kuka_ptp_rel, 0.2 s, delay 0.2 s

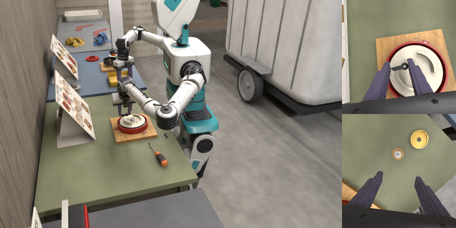R joints 101 53 -92 123 -80 92 -59, 370 -200 998, 0 0 -100, -78 -63 0, 72. L joints 69 54 -69 121 92 -72 -21, 398 96 964, 6 -49 -87, -99 -11 -1, 39. Torso joints 378. Base. Camera 420 1500 1745, -17 -85 -50, -98 20 0

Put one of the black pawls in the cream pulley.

R: PTP_REL {A1 0.11, A2 0.01, A3 0.08, A4 0.02, A5 0.13, A6 0.10, A7 0.02}
L: PTP_REL {A1 1.46, A2 0.05, A3 -1.78, A4 0.16, A5 0.58, A6 0.91, A7 -0.28}
L: GRIP(28.3)
SET_torso({t1 -0.9})
